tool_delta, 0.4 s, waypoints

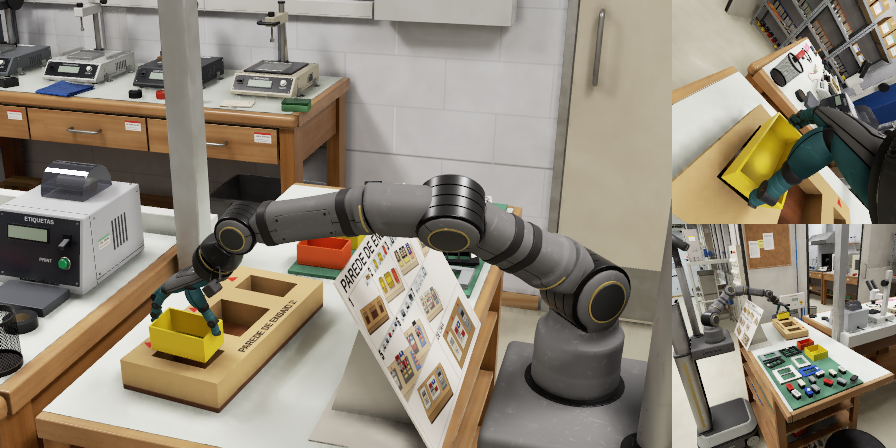R -244 682 1256, 0 100 9, -92 -3 39, 81, tips 13 -16 100, 18 93 102, 3 93 103. Base. Camera 793, 0 38 93, 100 0 0

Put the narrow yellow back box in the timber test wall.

R498502506500503502500t500506502i500492502m500497501 B500501500
